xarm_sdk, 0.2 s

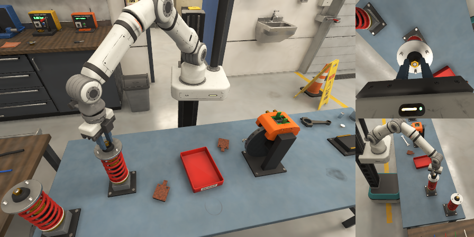R 602 -354 1039, 1 0 -100, -94 34 -1, 27. Base. Camera 1017 -105 1528, -74 1 -67, 1 100 1
arm.set_servo_cartesian([601.9, -354.3, 1039.1, -179.7, 0.2, -109.9])
arm.set_gripper_position(210)
base.move(0.0, 0.0, 0.0)

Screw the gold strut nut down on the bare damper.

arm.set_servo_cartesian([601.4, -354.2, 1040.0, -179.7, -0.3, -81.2])
base.move(0.2, 0.0, 0.0)
